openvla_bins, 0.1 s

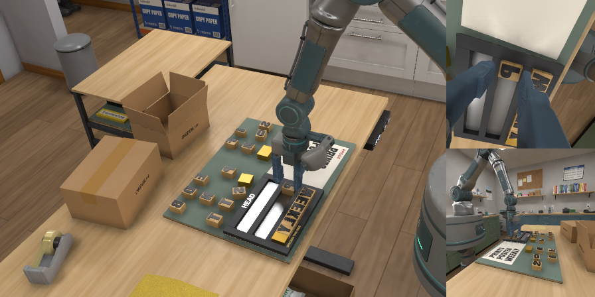R 197 94 1346, 10 78 62, 86 25 -44, 40. Base. Camera 982, -10 -78 -62

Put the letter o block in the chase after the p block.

125 119 136 128 126 126 113 128 128 128
